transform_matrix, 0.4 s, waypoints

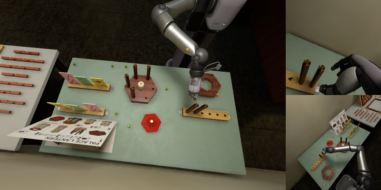R 588 -142 234, 10 35 -93, 96 -30 -1, 28, tips 12 12 105, 13 67 106, 5 37 62, -8 34 55. Base. Camera 865 -401 865, -36 -3 -93, -11 99 1
matrix: 0.278 0.955 0.100 0.588 0.888 -0.296 0.351 -0.142 0.365 -0.009 -0.931 0.234; gripper: 0.028; thumb: 0.012 0.012 0.105; index: 0.013 0.067 0.106; middle: 0.005 0.037 0.062; ring: -0.008 0.034 0.055
base: 0.000 0.000 0.000

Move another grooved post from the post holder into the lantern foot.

matrix: 0.460 0.868 0.187 0.630 0.805 -0.496 0.326 -0.073 0.376 0.000 -0.927 0.219
